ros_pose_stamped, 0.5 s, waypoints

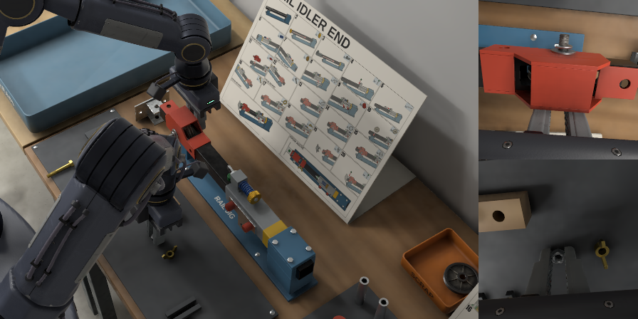R 365 -65 16, -11 0 -99, 0 -100 0, 13. L 555 84 77, 0 0 -100, 0 100 0, 13. Base. Camera 54 -800 1206, 36 52 -78, 82 -57 0
right_pose: {position: {x: 0.3645, y: -0.0646, z: 0.0161}, orientation: {x: 0.999, y: 0.001, z: -0.054, w: 0.001}}
right_gripper: {position: 0.0135}
left_pose: {position: {x: 0.5554, y: 0.0842, z: 0.0775}, orientation: {x: -0.001, y: 1.000, z: 0.000, w: 0.002}}
left_gripper: {position: 0.0132}
base: {forward: 0.0000, left: 0.0000, turn_left: 0.000}

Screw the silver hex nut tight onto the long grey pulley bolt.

right_pose: {position: {x: 0.3837, y: -0.0370, z: 0.0761}, orientation: {x: 0.983, y: 0.034, z: 0.161, w: 0.084}}
right_gripper: {position: 0.0000}
left_pose: {position: {x: 0.5546, y: 0.0842, z: 0.0778}, orientation: {x: -0.002, y: 1.000, z: 0.000, w: 0.001}}
left_gripper: {position: 0.0000}
base: {forward: 0.0000, left: -0.0001, turn_left: -0.001}
